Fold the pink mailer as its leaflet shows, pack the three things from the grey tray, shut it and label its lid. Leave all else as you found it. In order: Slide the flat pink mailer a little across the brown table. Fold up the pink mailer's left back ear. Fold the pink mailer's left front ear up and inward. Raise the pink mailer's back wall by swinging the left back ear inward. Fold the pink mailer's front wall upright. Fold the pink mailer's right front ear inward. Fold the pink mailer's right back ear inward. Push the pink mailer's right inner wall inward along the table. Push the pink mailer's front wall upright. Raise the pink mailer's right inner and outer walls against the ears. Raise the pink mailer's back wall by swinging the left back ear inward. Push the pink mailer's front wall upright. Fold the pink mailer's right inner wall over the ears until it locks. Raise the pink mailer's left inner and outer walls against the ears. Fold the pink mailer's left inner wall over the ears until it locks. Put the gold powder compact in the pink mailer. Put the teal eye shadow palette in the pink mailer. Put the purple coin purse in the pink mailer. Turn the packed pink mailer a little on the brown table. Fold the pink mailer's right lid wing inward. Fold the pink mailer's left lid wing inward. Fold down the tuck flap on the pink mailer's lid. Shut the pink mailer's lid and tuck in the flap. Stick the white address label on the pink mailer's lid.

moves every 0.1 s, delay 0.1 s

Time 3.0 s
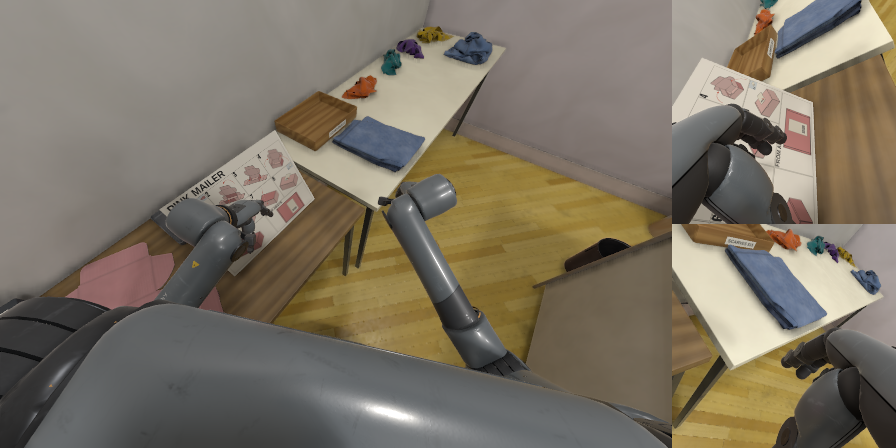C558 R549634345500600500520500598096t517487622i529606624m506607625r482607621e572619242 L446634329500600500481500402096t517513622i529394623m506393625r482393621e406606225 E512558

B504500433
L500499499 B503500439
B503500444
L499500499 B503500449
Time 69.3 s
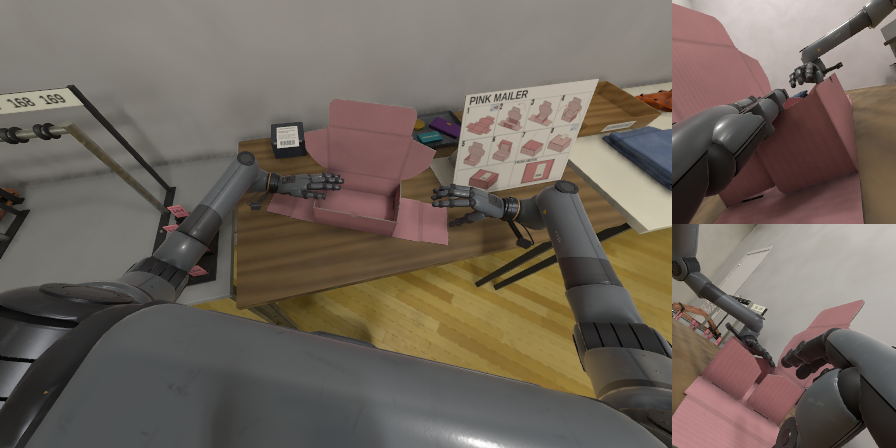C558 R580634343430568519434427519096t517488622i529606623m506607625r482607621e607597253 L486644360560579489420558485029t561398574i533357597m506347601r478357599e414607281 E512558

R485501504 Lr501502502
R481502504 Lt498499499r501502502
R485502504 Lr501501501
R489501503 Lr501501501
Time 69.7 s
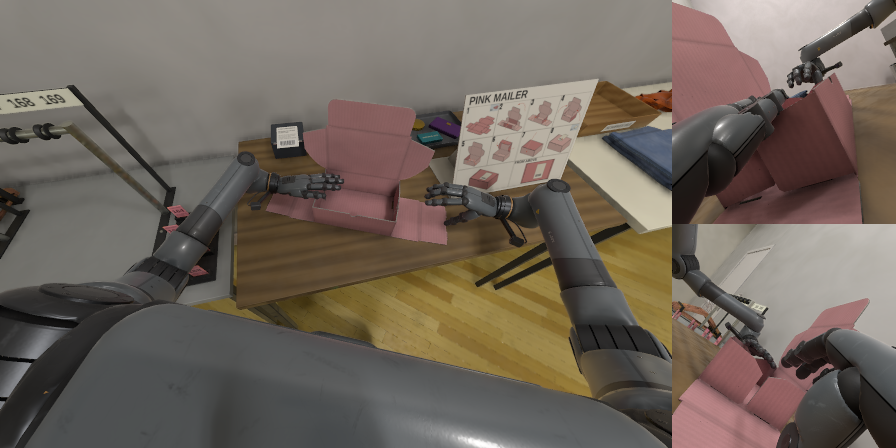C558 R575634344430569519434427519096t516485621i529606623m506607625r482607621e606598252 L486644360560579489420558484028t559397574i533357597m506347601r478357599e414607281 E512558

R494499502 Lt498499500r501500501
R496496501t501503501 Lt497499500r501500501
R497493501t501504501 Lt497499501r501501501
R497493501t501505501 L499505499t498500501r501501502
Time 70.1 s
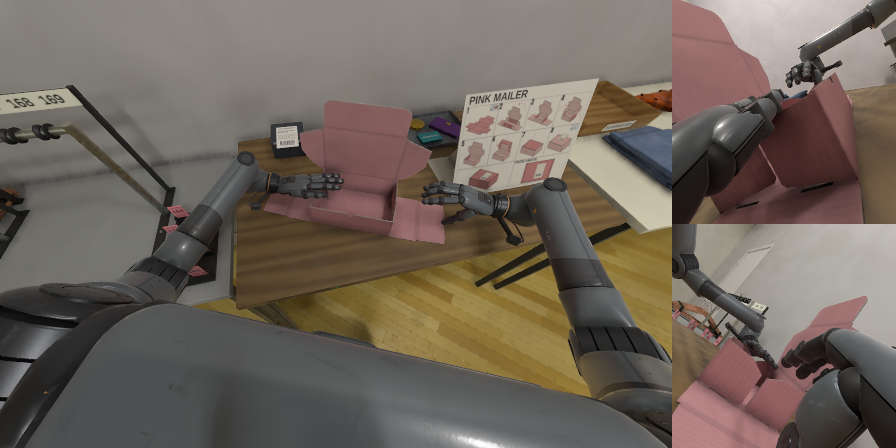C558 R573633345430569519434428519096t517483620i529606623m506607625r482607621e605599251 L486644360560579489420558484028t557396573i533357597m506347601r478355596e414607281 E512558

Rt501506502 Lr501502502
Rt500506502 Lr501501501
Rt500508502 Lt501500500r501501501
Lt501500500r501501501
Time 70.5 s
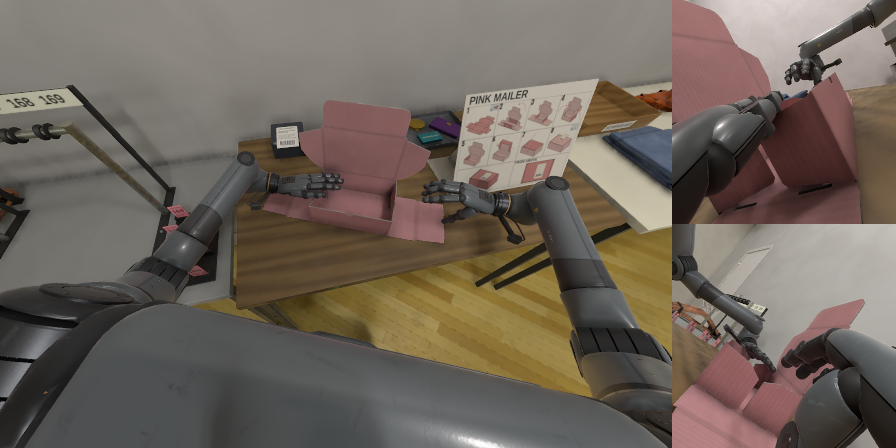C558 R573631345430569519434427519096t517484621i529606623m506607625r482607621e606598251 L486644360560579488420558484028t556396574i533357597m506347601r478356597e414607281 E512558

Rt501510503 Lt501500500r501502501
Rt501508502 Lt501500500r501502501
Lt502501500r501501501
Rt501505501 Lr501500501
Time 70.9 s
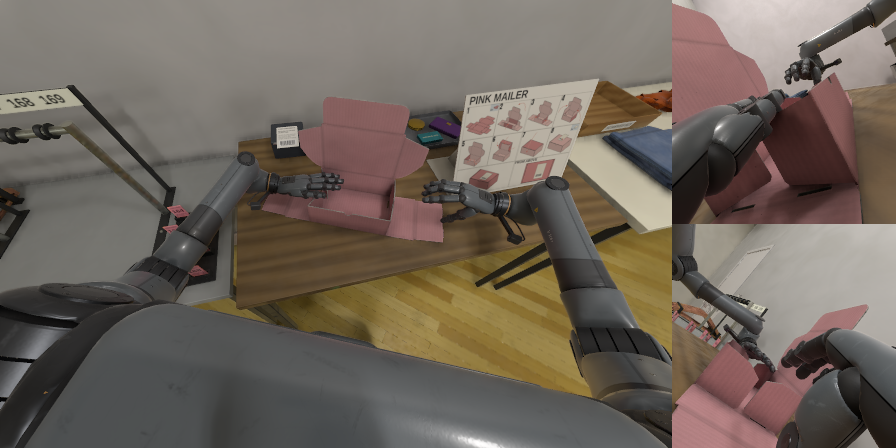C558 R573631345430569519434427519096t517489622i529606623m506607625r482607621e606598251 L486644360560579488420558484028t558397574i533357597m506347601r478357597e414607281 E512558

R498499501t500503500 Lt500501500r501500500
R493492502 Lt499500500r501502502
R486484504 Lt498499500r501502503
R483478504 Lt497499500r501501502
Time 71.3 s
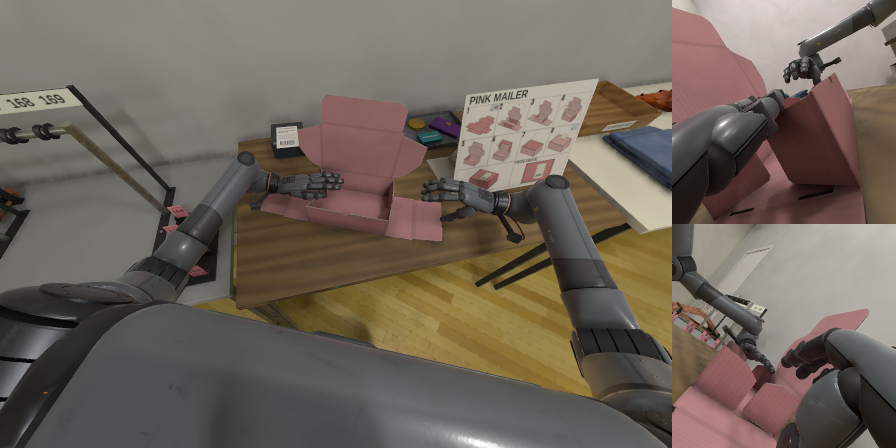C558 R572629345430569519434427519096t517489622i529606623m506607625r482607621e606598251 L486644360560579488420558484029t559397574i533357597m506347601r478356596e414607281 E512558

R481476504 Lt499499500r501501502
R478479505e502498499 Lt499499500r501502503
R477484506 Lt499500500r501502503
R499488502t500499501 Lr501502503
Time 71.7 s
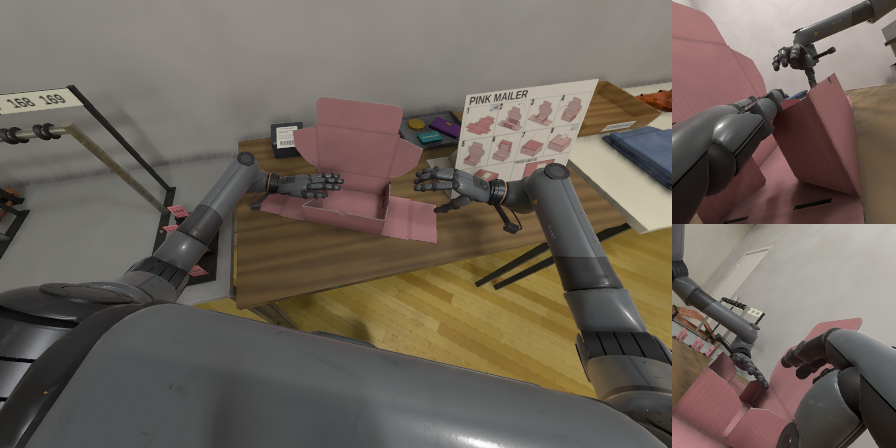C558 R564620347430569519434427519096t517491622i529606623m506607625r482607621e607598250 L486644360560579488420558484028t558397574i533357597m506347601r478355597e414607281 E512558

R527490495t500497500 Lt500500501r501502502
R542505492500500500500t500496500 Lr501503503
R540524492500500499500 Lt501500500r501503503
R529535494499499497500 Lr501502502
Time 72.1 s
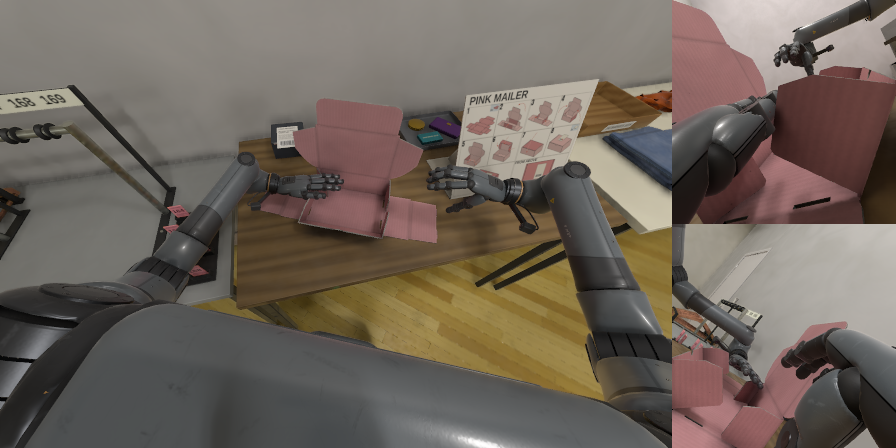C558 R574620345430569519434427519096t517488622i529606623m506607625r482607621e609596249 L486644360560579489420558484028t558397574i533357597m506347601r478356597e414607281 E512558

R519537496498498495500e499497509 Lr501502502
R510526498 Lr501502502
R504511500 Lr501502502
R501502500500500499500 Lr501501502
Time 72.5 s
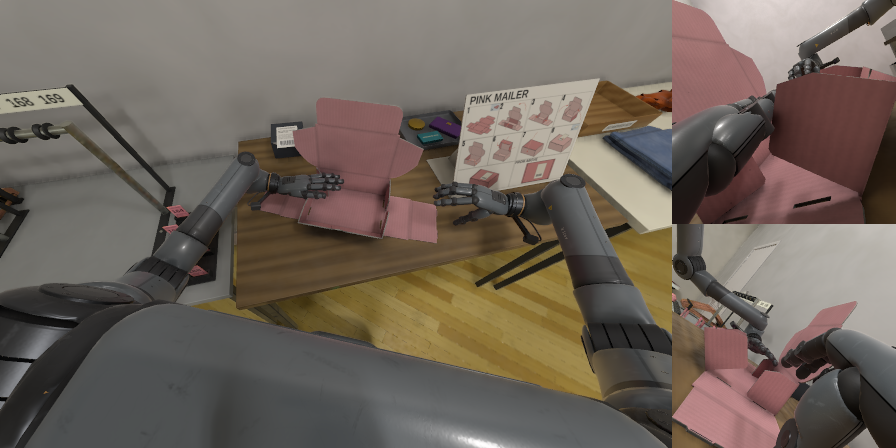C558 R582632343433572517431430519096t517487622i529606623m506607625r482607621e608595252 L486644360560579489420558484028t558397574i533357597m506347601r478357598e414607281 E512558

Lr501501502
R499499499 Lr501501502
R489493493497501496500 L494502497495500501500r501502503
R477485485494503491500 L486502494489501501500r501502502
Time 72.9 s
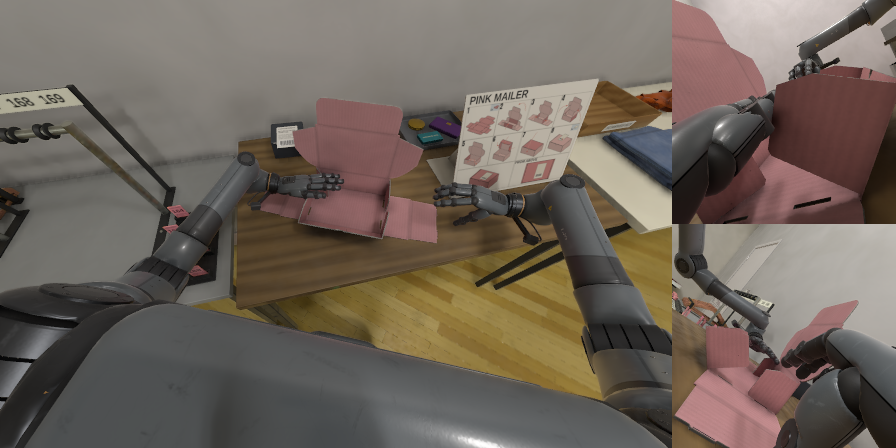C558 R581632342434573517430431519096t517487622i529606623m506607625r482607621e608595252 L486644360560579488420558484028t558397574i533357597m506347601r478355597e414607281 E512558

R465477477492504487500 L480502493486501501500r501503503
R459475475491504486500 L479502494485500501500r501503503
R455476476491503487500 L485502494482500501500r501503504
R452479477491503487500 L492501494479501501500r501503504
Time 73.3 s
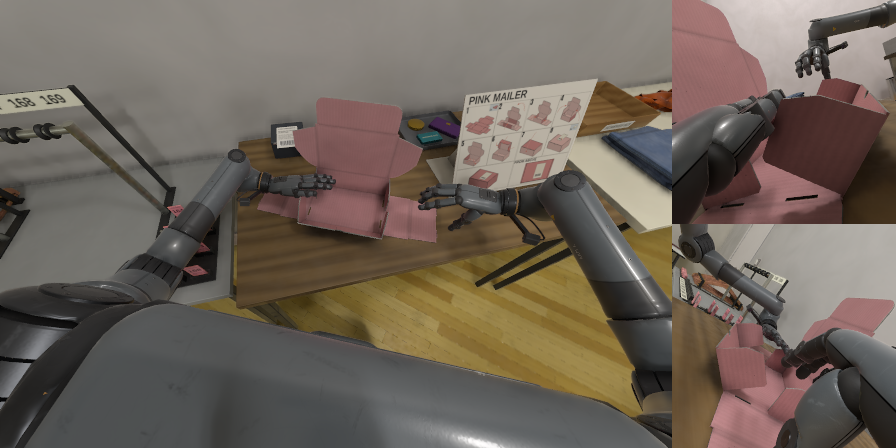C558 R567623333450586511420449531096t517487622i529606623m506607625r482607621e615592238 L479642357560576475420555476028t558397574i533357597m506347601r478355596e412605283 E512558

R450484478492503487500e514477493 L497499494477501501500r501504505
R449488480493503488500e511479502 L498500494477501502500r501505506
R448492482494503489500 L498502497482501502500r501505506
R447495484494503489500 L498506500489500502500r501505506
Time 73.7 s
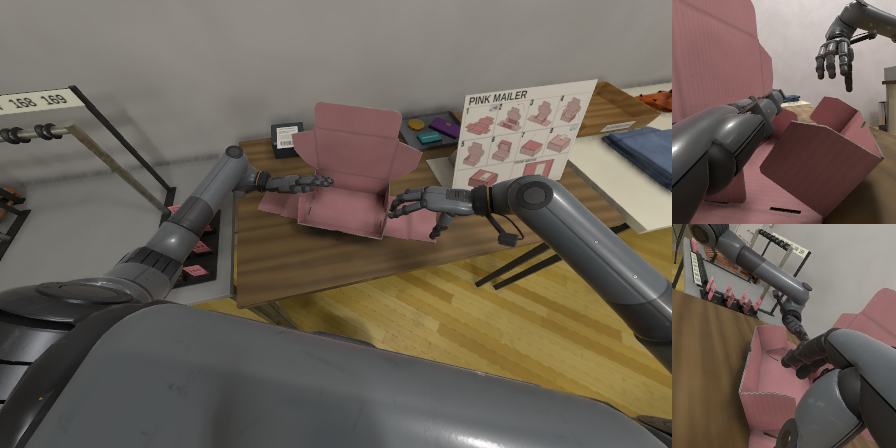C558 R547617323468595503413469539096t517487622i529606623m506607625r482607621e621583235 L478639354559567456419548466028t558397574i533357597m506347601r478355596e412603286 E512558

R446497484495503489500 Lr501505506
R447497485495503489500 L499509500r501505506
R447501487496503491500 Lr501504505
R447506490497502493500 Lr501504505
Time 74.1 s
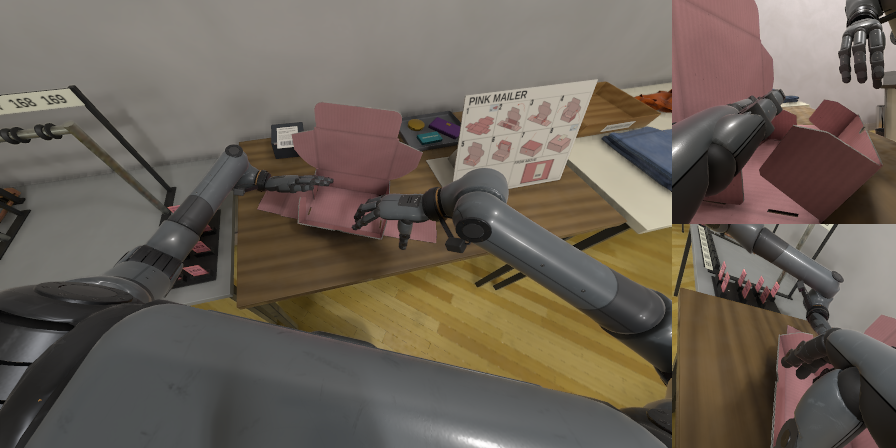C558 R524616315484599497411487545096t517487622i529606623m506607625r482607621e619583246 L478639354559566454419548465028t558397574i533357597m506347601r478355596e412603286 E512558

R448512493498501495500 Lr501505506
R450517496 Lr501505506
R454519498 Lr501505506
R460518499 Lr501505506
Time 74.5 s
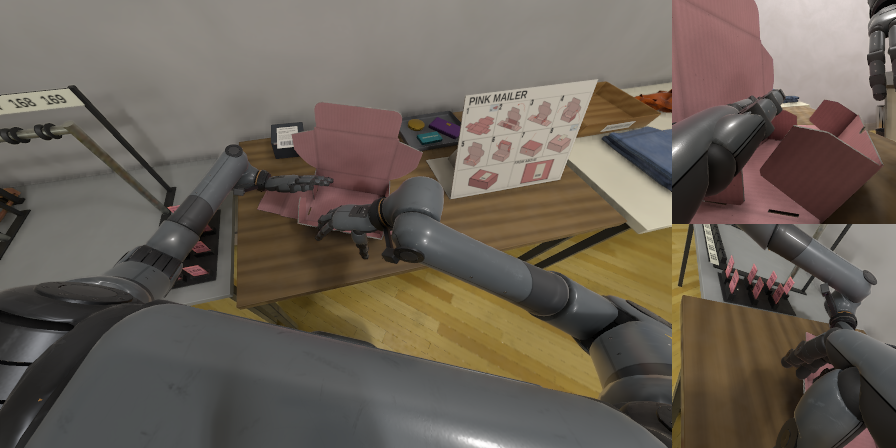C558 R502621311490599494411494546096t517487622i529606623m506607625r482607621e607593260 L478638354559566454419548465028t558397574i533357597m506347601r478355596e412603286 E512558

R474512500 Lr501506506
R490505501 Lr502506507
Lr501505506
Lr501504505
